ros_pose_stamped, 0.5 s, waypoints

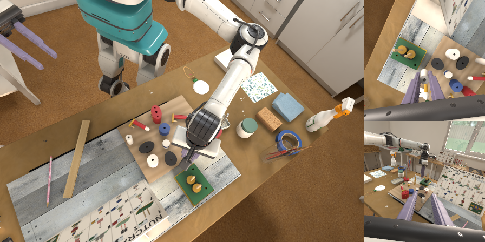R 427 44 337, 6 91 -40, 100 -6 0, 40. L 431 528 144, 0 0 -100, 13 -99 0, 23. Base. Camera 635 518 801, -43 -9 -90, -43 90 11
right_pose: {position: {x: 0.4269, y: 0.0441, z: 0.3365}, orientation: {x: -0.611, y: -0.572, z: -0.397, w: 0.376}}
right_gripper: {position: 0.0402}
left_pose: {position: {x: 0.4314, y: 0.5281, z: 0.1435}, orientation: {x: -0.998, y: -0.065, z: 0.000, w: 0.002}}
left_gripper: {position: 0.0227}
base: {forward: 0.0000, left: 0.0000, turn_left: 0.000}

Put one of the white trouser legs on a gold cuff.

right_pose: {position: {x: 0.4266, y: 0.0443, z: 0.3364}, orientation: {x: -0.611, y: -0.572, z: -0.397, w: 0.376}}
left_pose: {position: {x: 0.4860, y: 0.5715, z: 0.1964}, orientation: {x: -0.990, y: -0.142, z: 0.001, w: 0.002}}
left_gripper: {position: 0.0013}
base: {forward: -0.0001, left: 0.0000, turn_left: 0.000}
